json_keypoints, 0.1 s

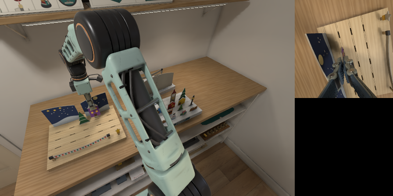R 559 140 128, 0 0 -100, -100 1 0, 2. Base. Head -27 43. Camera -6 98 636, 66 -33 -68, -45 -89 0
{"arm": {"points": [559.8, 139.6, 248.1, 570.1, 139.7, 128.1, 548.6, 139.9, 128.2]}, "base": [0.0, 0.0, 0.000], "head": [-0.469, 0.746]}

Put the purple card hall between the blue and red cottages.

{"arm": {"points": [555.9, 120.3, 262.1, 565.2, 120.5, 142.1, 545.2, 120.7, 142.2]}, "head": [-0.466, 0.745]}
